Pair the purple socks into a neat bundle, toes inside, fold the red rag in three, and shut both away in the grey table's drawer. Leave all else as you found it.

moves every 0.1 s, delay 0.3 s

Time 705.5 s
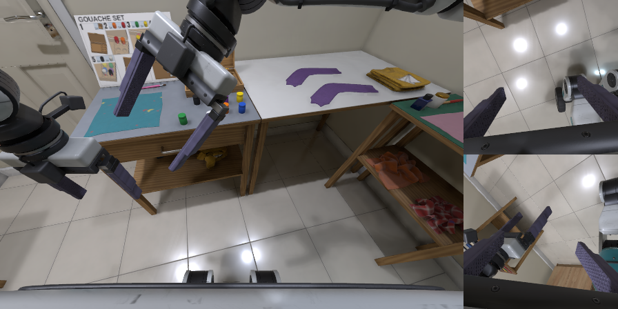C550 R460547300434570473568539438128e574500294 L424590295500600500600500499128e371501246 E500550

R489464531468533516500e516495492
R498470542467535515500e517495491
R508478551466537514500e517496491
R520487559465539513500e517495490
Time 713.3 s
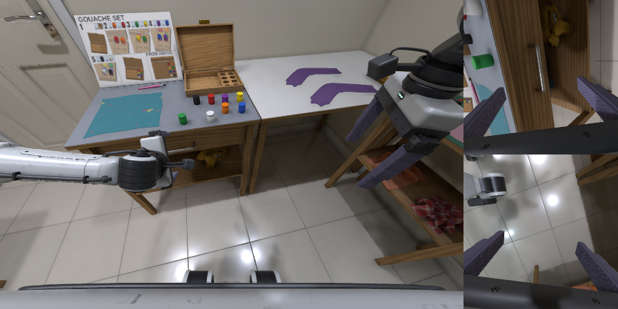C550 R573573307500600500527500596128e627511255 L445606342485567573514574435128e384540282 E500550

hold
R500500500500500501463 L500500501500500500466
L500504504
R500500500500500500460 L499508507500500500460
L497513514500500500460
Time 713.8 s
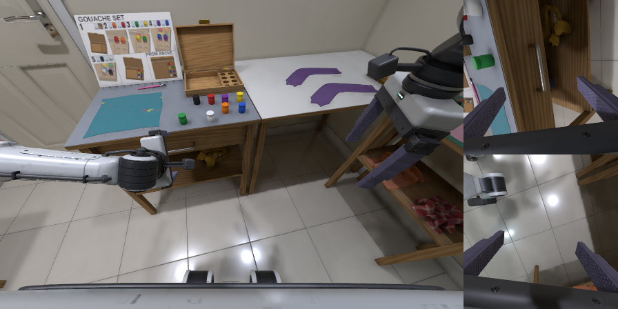C550 R573573307500600500527500596128e627511255 L445606342485567573514574435128e384539282 E500550

R500500500500500500460 L495518520500500500460
R500500500500500500460 L495521523500500500460
R500500500500500500460 L495521524500500500460
R500500499500499500479 L495521523
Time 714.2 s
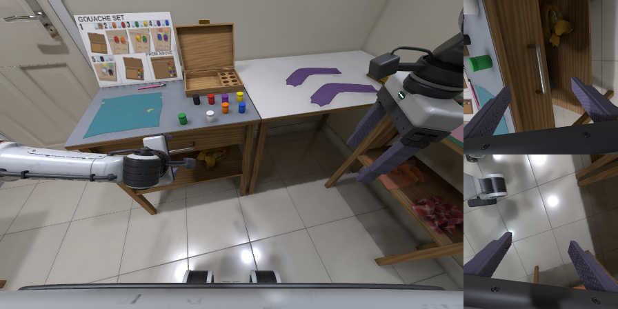C550 R573573307500600500527500596091e627512255 L445609345485567573514574435097e385541283 E500550

L495521522e508505506
L496520521
L496518521
L496517519500501500500
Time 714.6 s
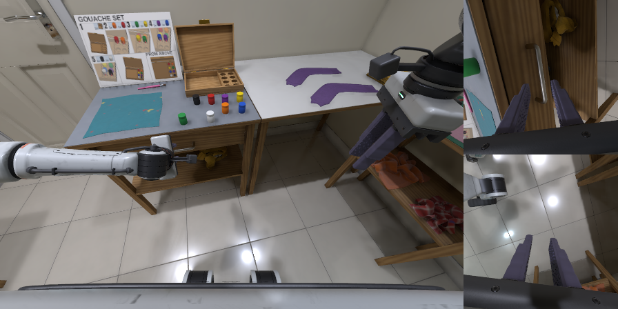C550 R573573307500600500526500596031e627512255 L442619356484567573514574434038e387545285 E500550

L496515517
L497512513
L498508509
L499504504
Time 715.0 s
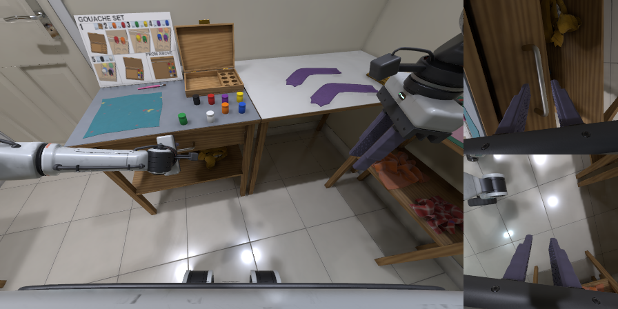C550 R573573307500600500526500597031e627512255 L440627365484567573514574434038e391548287 E500550

hold
hold
L500500500500500500462
hold
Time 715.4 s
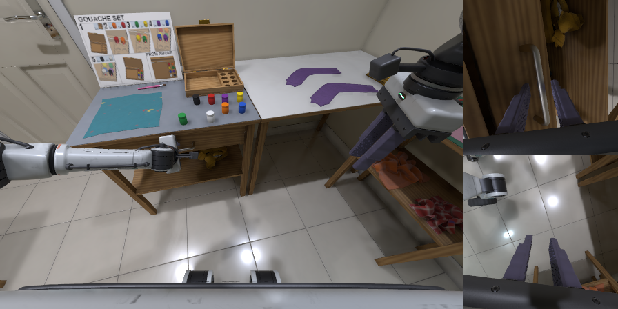C550 R573573307500600500526500597031e627512255 L440631369485567573513574434038e393550288 E500550

hold
hold
hold
hold
hold
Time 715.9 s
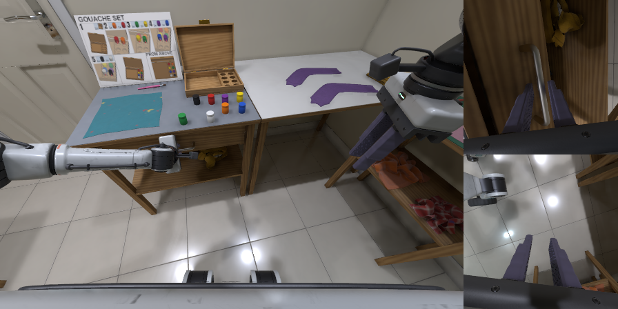C550 R573573307500600500526500597031e627512255 L440631369485567573513574434016e393550288 E500550

hold
L501499497
L502499492
L505499480497501500500
L507500468494501499500
L510500457491501499500e492494495
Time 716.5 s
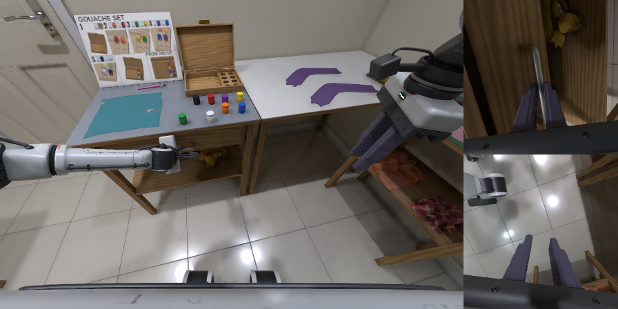C550 R573573307500600500526500597031e627512255 L440631369485567573514574434012e393550288 E500550

L511501449489500499500e492491496
L512501444487500498500e493491496
L513501442485501498500
L513502441485501498500
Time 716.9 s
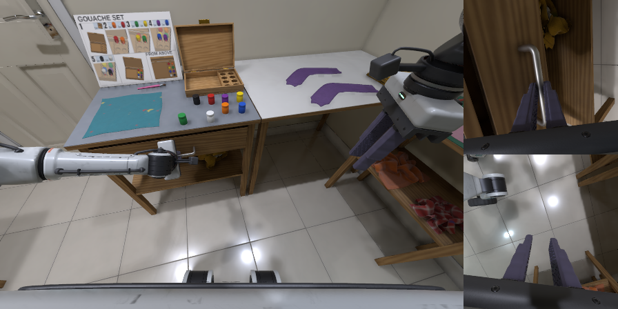C550 R573573307500600500526500597031e627512255 L442631358486572568516570430012e390549286 E500550

L513502440485501498500
L513502439485501498500
L513502439485501498500e498498499
L513503440484501498500e500498501
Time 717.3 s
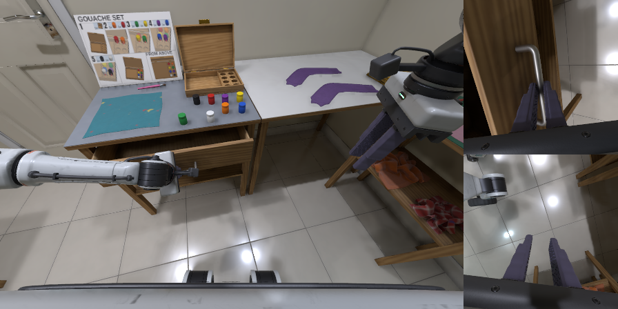C550 R573573307500600500526500597031e627512255 L447632333489585552518553417012e386546283 E500550

L513503442485501498500e501500502
L511503448486501498500
L509503455488502498500
L507503467491501498500
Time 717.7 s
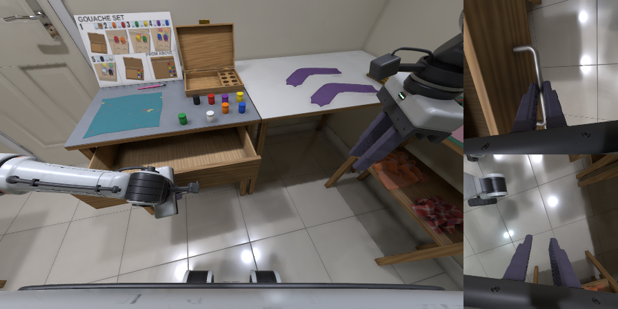C550 R573573307500600500526500597031e627512255 L452632310493593535520536409012e386546283 E500550

L505503477493501499500
L503503486
hold
hold
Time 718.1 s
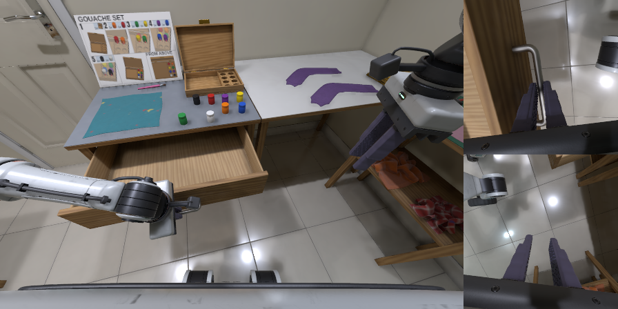C550 R573573307500600500526500597031e627512255 L455631297495597525521525406012e386547282 E500550

L501503493
L500500500500500500500
hold
hold
hold
L500500500500500500518
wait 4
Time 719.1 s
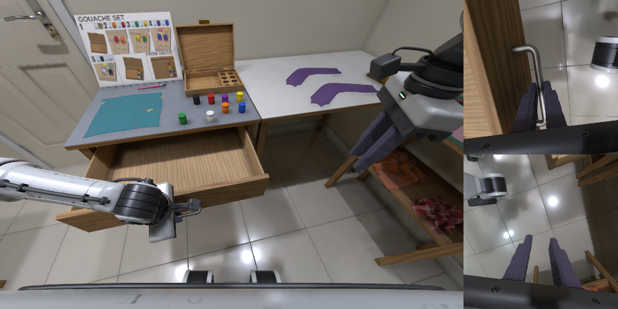C550 R573573307500600500526500597031e627512255 L455631295495597523521524405012e386547283 E500550

hold
L500500499
L501496496498501500500
L502489492497501500500
L502477491497501500500
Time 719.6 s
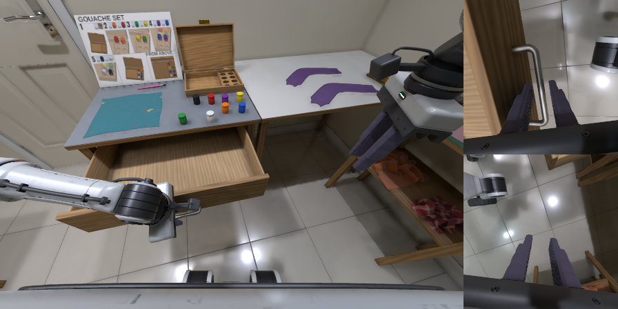C550 R573573307500600500526500597031e627512255 L455631295495597523521524405030e386547283 E500550

L501465492
L501458494496500499500
L501455496494500499500
L498455498493500499500
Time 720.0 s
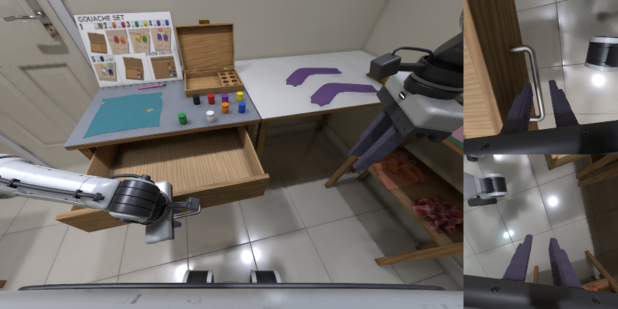C550 R573573307500600500526500597031e627512255 L456626292496598520520520404030e385544283 E500550

L495456501492499499500e491473491
L488460506493499499500
L480466512495499499500
R500500500 L473471516497499499500
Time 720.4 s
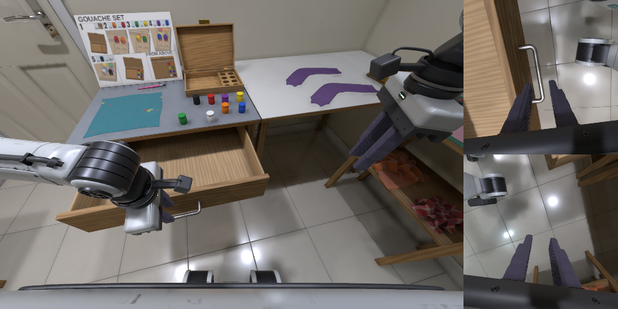C550 R573573307500600500526500597031e627512255 L456607291497599513520513403030e383534281 E500550

L469472519498499499500
L467473520498498500500
L466474520498498500500
L467475519498499500500
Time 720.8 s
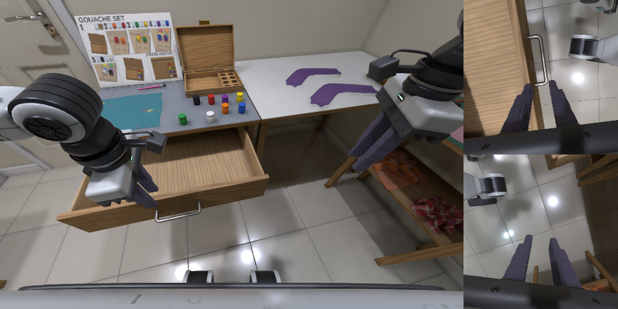C550 R573573307500600500526500597031e627512255 L448591295499600505521505402030e376527272 E500550

L470476518498499500500
L477481514499499501500
L484488509499499501500
L491494505
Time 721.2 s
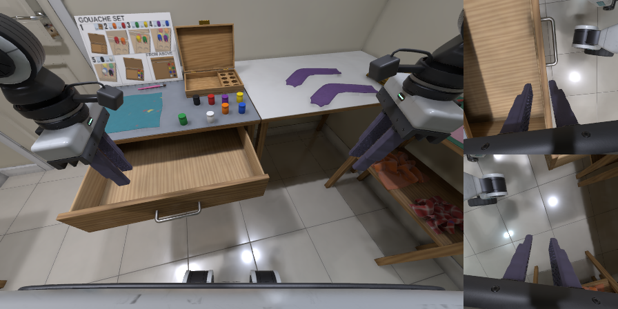C550 R573573307500600500526500597031e627512255 L433579304500600502523501403030e370526264 E500550

hold
hold
hold
B500500496
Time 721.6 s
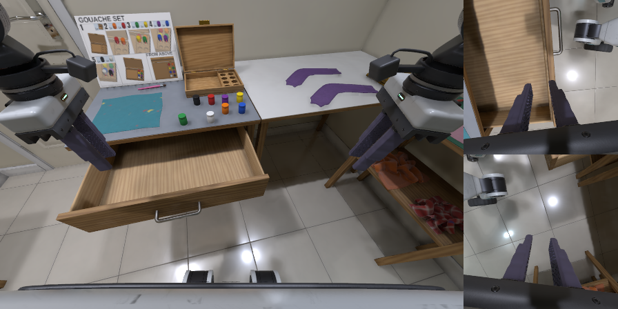C550 R573573307500600500526500596031e627512255 L426573308500600500525499403030e370525262 E500550

B500500487
B500500476
L501499501 B500500465
R501500500 B500500455
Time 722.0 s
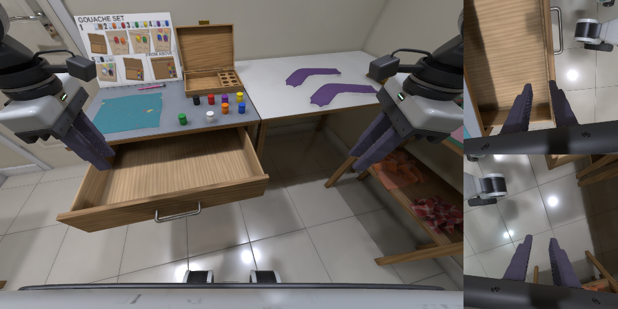C550 R573573307500600500526500597031e627512255 L426573308500600500525500403030e370525262 E500550

B500500447
R501500499500501500500 B500500440
B500500433
L501500500 B500500428
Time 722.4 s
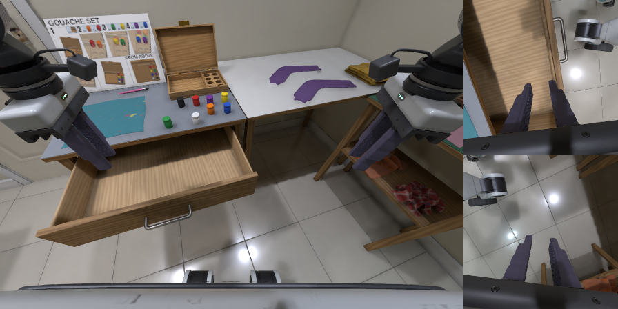C550 R573573307500600500526500597031e628512255 L426573309500600500525500403030e370525262 E500550

B500500425
B500500423
B500500423
B500500424
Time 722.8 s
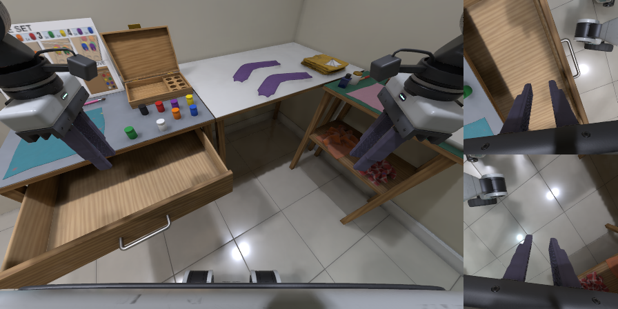C550 R573573307500600500527500596031e628512255 L426573309500600500525500403030e370525263 E500550

B500500427
B500500431
B500500437
B500500444
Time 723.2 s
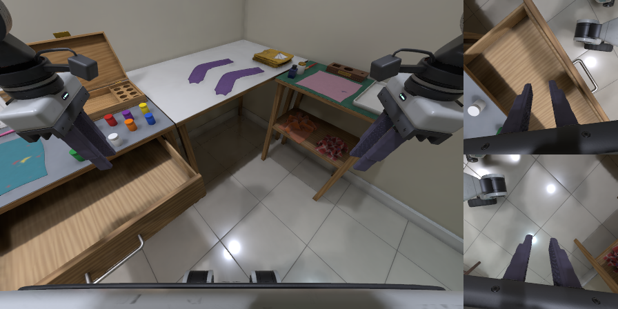C550 R573573307500600500527500596031e628512254 L426573309500600500525500403030e370525263 E500550

B500500453
L499500500 B500500462
R499500501 B500500472
B500500483
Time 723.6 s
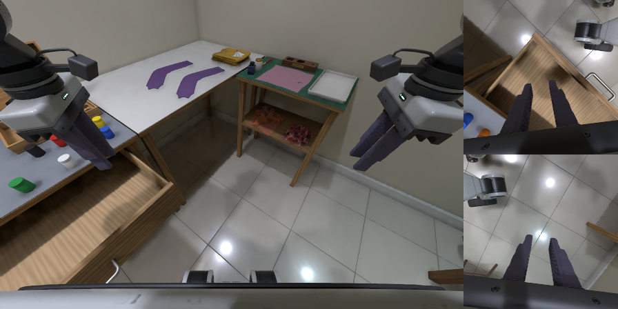C550 R573573307500600500527500596031e628512254 L426573309500600500525500403030e370525263 E500550

L499501499 B500500493
hold
L500500500
hold
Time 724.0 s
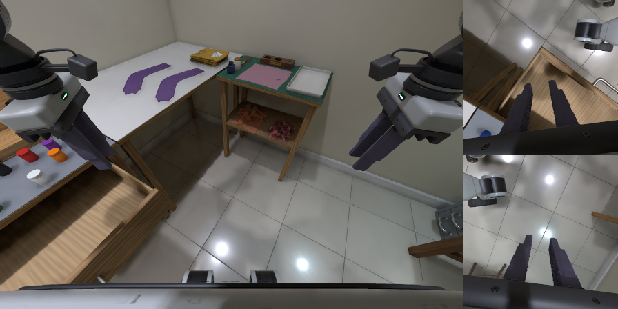C550 R573573307500600500527500596031e627512255 L426573309500600500525500403030e370525263 E500550

hold
hold
B502500500
B506500500
B513500500
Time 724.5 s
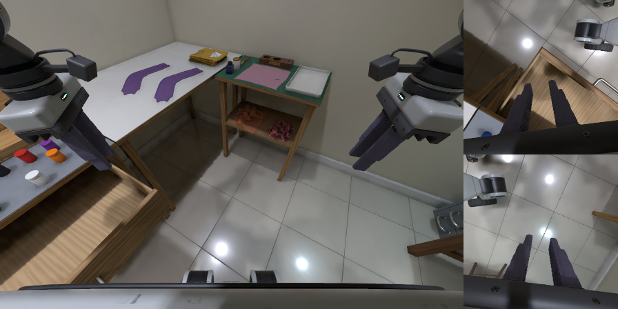C550 R573573307500600500527500596031e627512255 L426573308500600500525500403030e370525262 E500550

B520500500
B526500500
B532500500
B539500500
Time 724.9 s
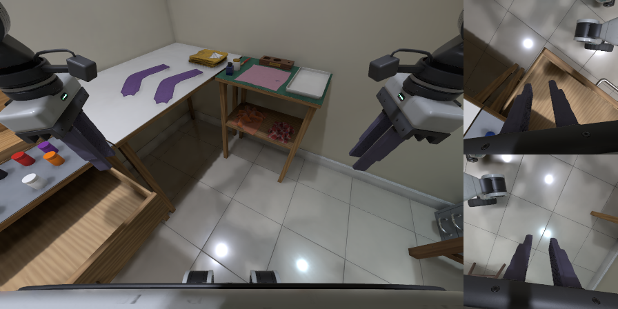C550 R573573307500600500527500596031e627512254 L426573309500600500525500403030e370525261 E500550

B545500500
B549500500
B554500500
B558500500
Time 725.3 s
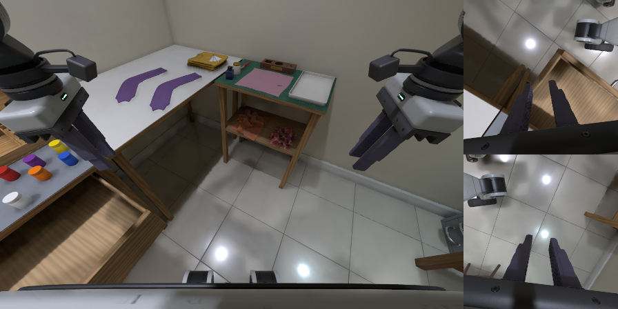C550 R573573307500600500527500596031e627512255 L426573309500600500525500403030e370525262 E500550

B562500500
B565500500
B567500500
B569500500
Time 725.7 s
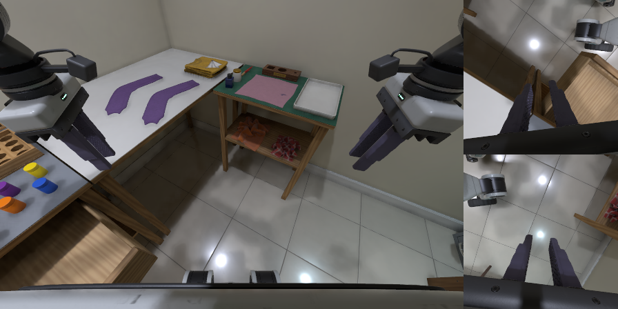C550 R573573307500600500527500596031e627512251 L426573308500600500525500403030e370525259 E500550

B570500500
B571500500
B571500500
B571500500
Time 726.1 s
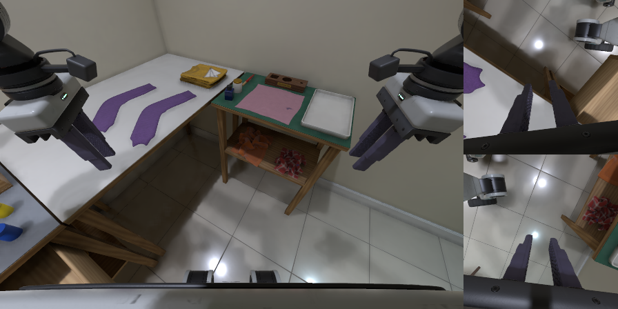C550 R573573307500600500527500596031e627512251 L426573309500600500525500403030e370525258 E500550

B569500500
B567500500
B565500500
B562500500
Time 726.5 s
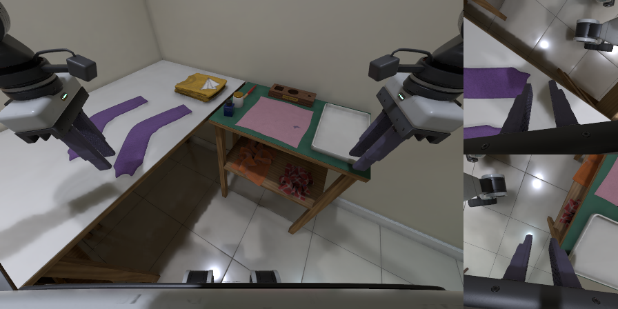C550 R573573307500600500527500596031e627512251 L426573308500600500525500403030e370525258 E500550

B558500500
B553500500
B548500500
B543500500
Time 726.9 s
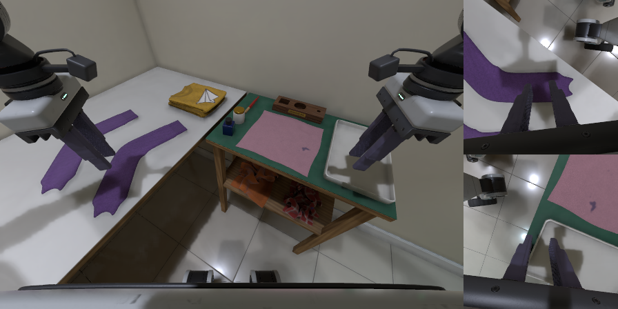C550 R573573307500600500527500596031e627512252 L426573308500600500525500403030e370525259 E500550

B538500499
B532500499
B526500500
B519500501
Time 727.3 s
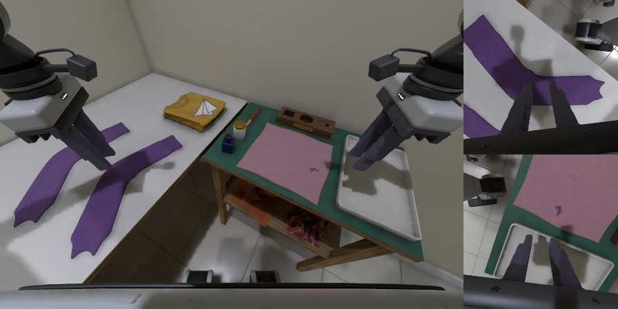C550 R573573307500600500527500596031e627512253 L426573308500600500525500403030e370525260 E500550

B513500500
hold
B502500503
B501500511
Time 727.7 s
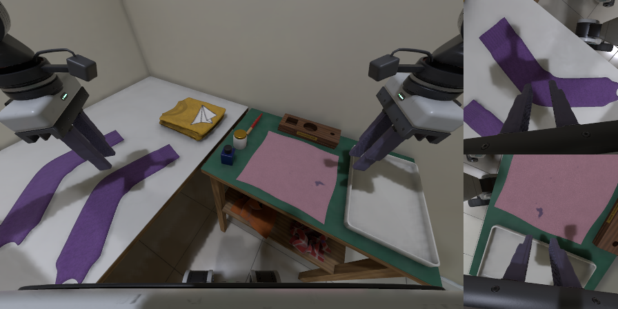C550 R573573307500600500527500596031e627512254 L426573308500600500525500403030e370525262 E500550

B503500522
B505500532
R499500501 L499500500 B506500541
B507500549
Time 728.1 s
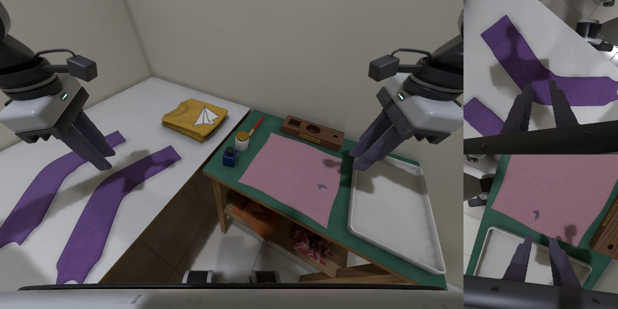C550 R573573307500600500527500596031e628512254 L426573308500600500525500403030e370525263 E500550

L499500499 B508500557
B509501563
B509501569
R499500500 B510501573
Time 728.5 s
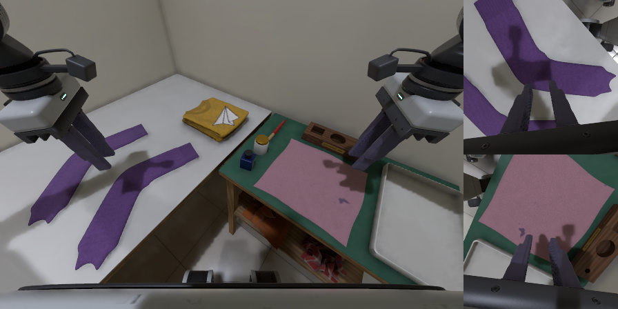C550 R573573307500600500527500596031e628512252 L425573308500600500525500403030e371525265 E500550

B510500576
B511500578
B511501579
B510501578
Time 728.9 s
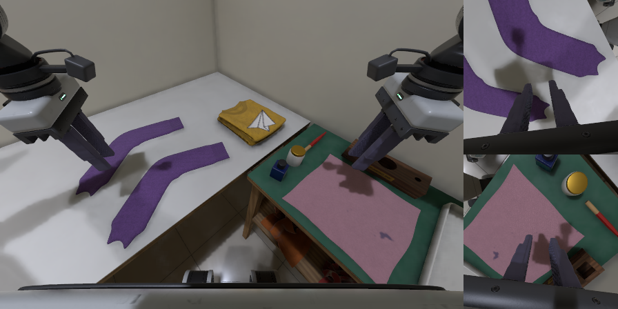C550 R573573307500600500527500596031e628512251 L425573308500600500525500403030e371525265 E500550

B510501575
B510501571
B509501566
B508500560
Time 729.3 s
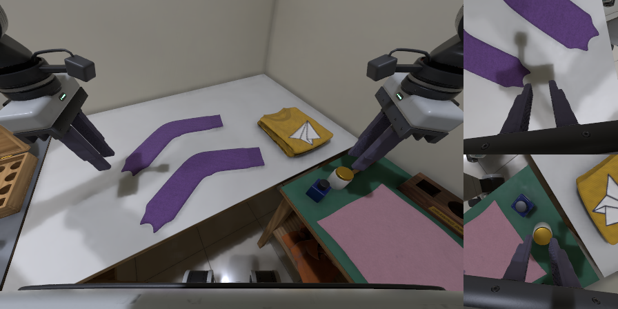C550 R573573307500600500527500596031e628512251 L425573308500600500525500403030e371525265 E500550

B507500554
R501500500 B506500546
B505500536
B504500527
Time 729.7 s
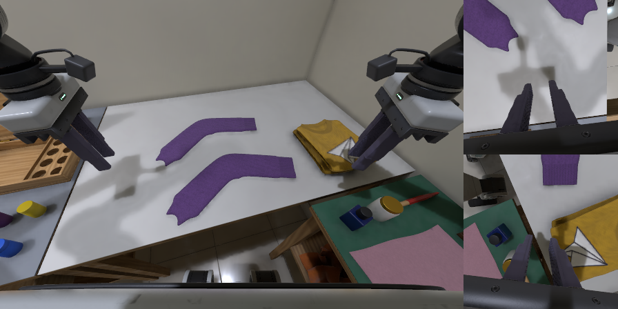C550 R573573307500600500527500596031e628512252 L425573308500600500525500403030e371525264 E500550

L501500500 B502500517
R501500499 L501500501 B501500507
hold
hold
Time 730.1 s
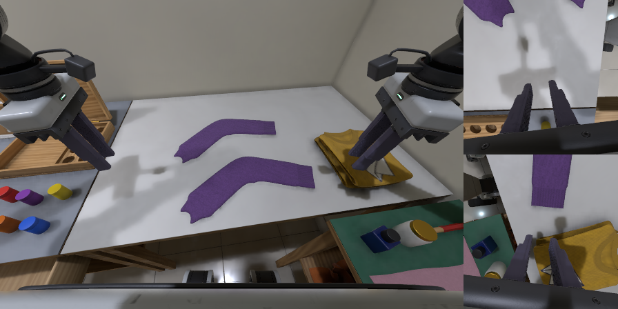C550 R573573307500600500527500596031e627512254 L425573308500600500525500403030e370525263 E500550

hold
hold
R496502506500498500500 L505502503
R491504513500496500500 L510504507500499500500
R485507523500492500500 L517507512500498500500
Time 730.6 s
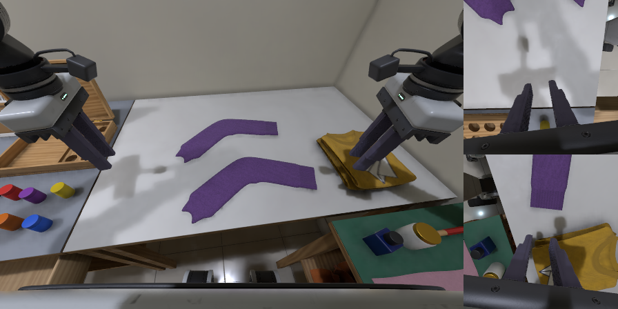C550 R573573307500600500527500596031e628512255 L426573309500600500525500403030e370525262 E500550

R480509531500490500500 L523509516500498500500
R476510536500488500500 L528511519500498500500
R474511538501487500500e472494534 L529511519500498500500
R474511539501487500500e470496533 L529511519500498500500
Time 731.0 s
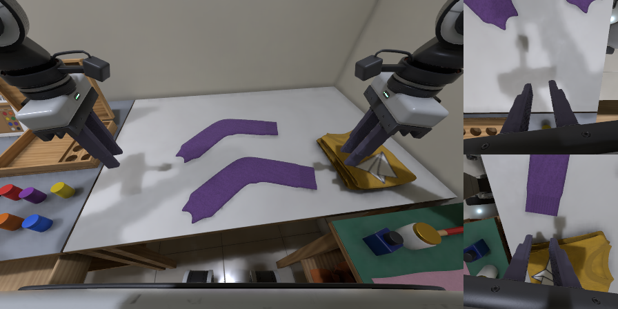C550 R568575314500600500518500598031e622509265 L431575312500600500526500404030e374525270 E500550

R475511539501487500500e469501532 L529511520501497499500
R475511539501487501500e468504530 L530511520501497499500
R474511539501488501500 L529511519501498500500
R474511539501488500500 L529511520501498500500
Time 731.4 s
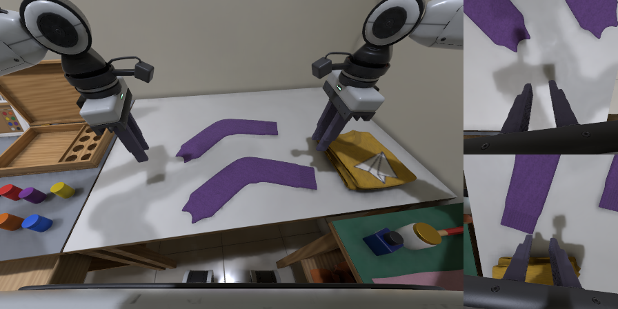C550 R559580329500600499502501600031e612508276 L443580320499600499529499404030e382525279 E500550

R475511539501487500500 L529511520500498500500
R476511538501487500500 L528512519500498500500e525501517
R478513535501489500500 L526513517501498499500
R482515527502491500500 L520515513501498499500
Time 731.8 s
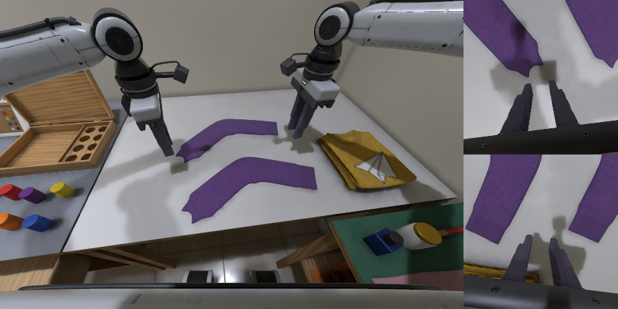C550 R547585346500600499483501598031e596511290 L456584328500600500533500406030e393526289 E500550

R488517518502494500500 L513518509
R495515510501497500500 L507515505
R499511503 L502511502
R500506500 L500506500
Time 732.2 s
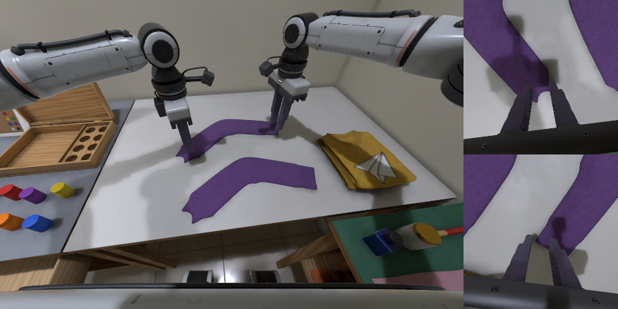C550 R538591360500600499466501594031e580518299 L467591335500600499536500407030e403527296 E500550

R501502500
hold
hold
hold
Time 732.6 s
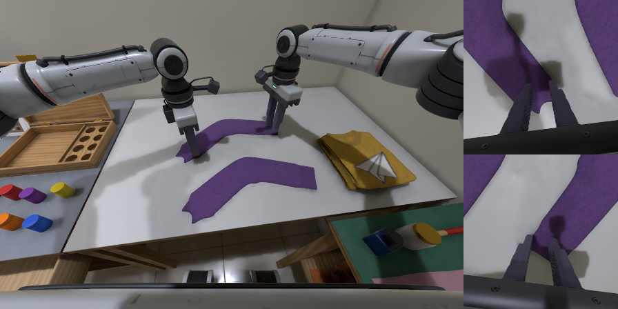C550 R536596363500600500463500593031e577521300 L469596337500600500536500407030e405530297 E500550

hold
hold
R500500499
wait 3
R500507500e499500500 L500507500
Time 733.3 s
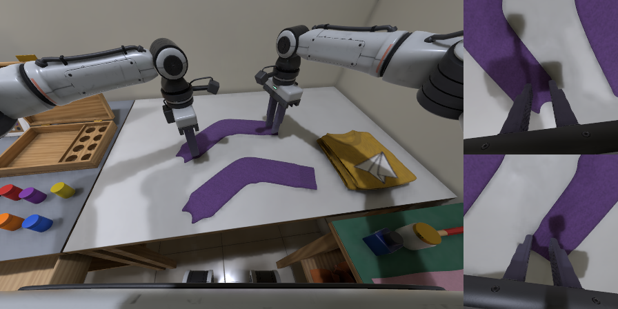C550 R537596363500600500463500593031e577521300 L468596337500600500536500407030e405530297 E500550

R500513500 L500513500
R499512500 L500513500
R500507500500500500494 L500508500500499500494
R499503502 L499503501
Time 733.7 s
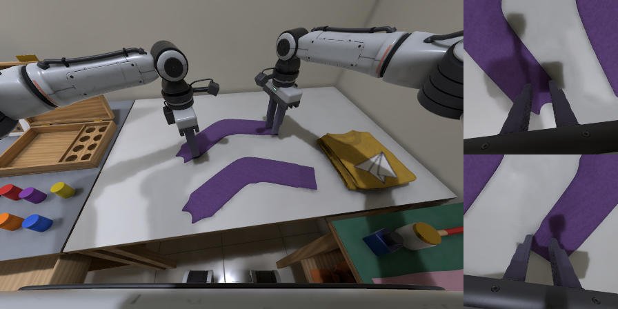C550 R537598363500600500464500593031e577521300 L468598337500600500536500407030e405530297 E500550

R498502504500500500490 L499502503500500500490
R498501504500500500494 L498502505
R498501504500500500492 L498502505500500500492
R498502505 L498502505
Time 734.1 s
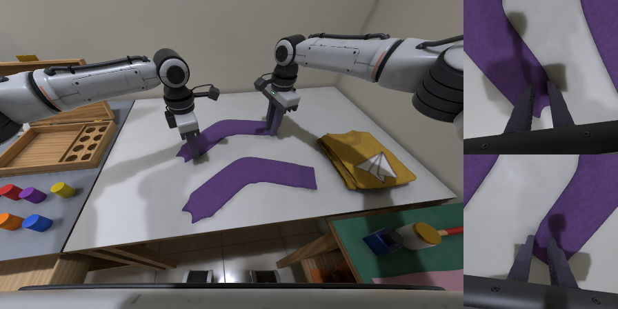C550 R536600364500600500464500593020e577523301 L468600337500600500537500407020e405532297 E500550

R498501504 L498502504
R499501503
hold
hold
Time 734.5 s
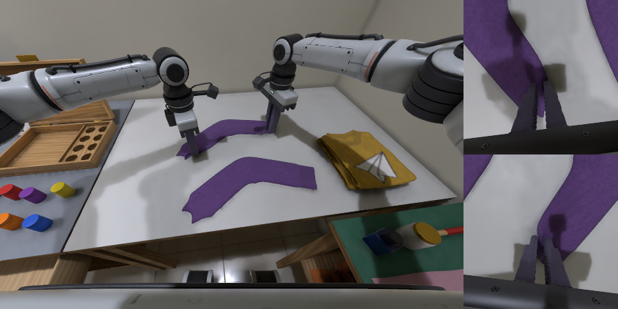C550 R536600365500600500464500593012e574523301 L468600339500600500537500407012e405532297 E500550

R500501500500500500494 L500502501500500500494
R500501500500500500494 L499502501500500500494
R500501500500500500494 L499502501500500500494
hold
L500502500
hold
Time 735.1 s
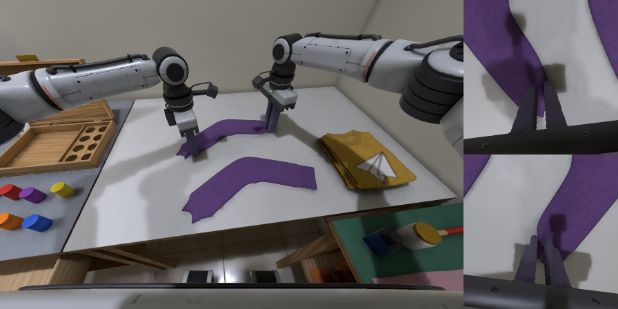C550 R535600366500600500464500593012e573524302 L467600340500600500537500407012e405532297 E500550

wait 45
R500497500 L500498500
R500492500 L500493500
R500484501 L500485500
R500478501 L500478500e501487500
